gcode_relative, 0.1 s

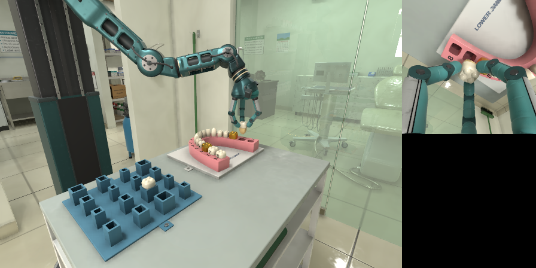R 541 324 107, 0 -1 -100, -100 -6 0, 28, tips 0 -22 151, 19 11 152, -20 12 152. Base. Camera 875 -359 321, -58 75 -32, 79 61 -2

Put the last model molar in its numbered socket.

G91 G1 X0.5 Y-0.8 Z-4.7 A0.0 B0.0 C0.0 S13.0
